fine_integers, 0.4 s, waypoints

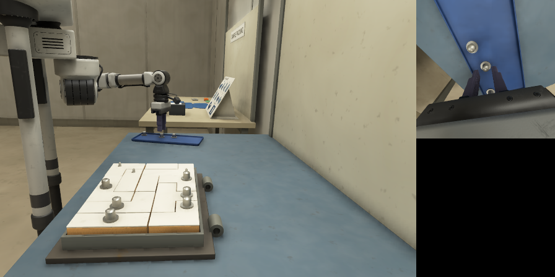R 566 169 49, 0 -1 -100, -64 -77 1, 28. Base. Camera 243 -1010 316, 42 87 -25, 91 -42 3
56631,16874,4869,29448,-10733,20,2782,0,0,0

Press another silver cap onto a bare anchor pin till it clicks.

56589,16791,2630,29471,-10741,128,0,-12,-19,-1
